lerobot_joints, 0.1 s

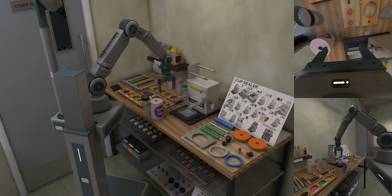R joints 37 38 -1 103 1 39 -89, 465 -313 943, -1 0 -100, 77 -63 0, 102. Torso joints 587. Base. Camera -1213 -848 1785, 82 34 -46, 35 -94 -7
{"j1.pos": 36.5, "j2.pos": 37.9, "j3.pos": -1.4, "j4.pos": 103.1, "j5.pos": 0.8, "j6.pos": 39.1, "j7.pos": -89.0, "grip.pos": 93, "t1.pos": 587.3, "forward.pos": 0.0, "left.pos": 0.0, "turn_left.pos": 0.0}

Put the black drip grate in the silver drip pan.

{"j1.pos": 29.5, "j2.pos": 37.6, "j3.pos": -1.4, "j4.pos": 105.6, "j5.pos": 0.9, "j6.pos": 37.1, "j7.pos": -81.7, "grip.pos": 93, "t1.pos": 587.3, "forward.pos": 0.0, "left.pos": 0.0, "turn_left.pos": 0.0}
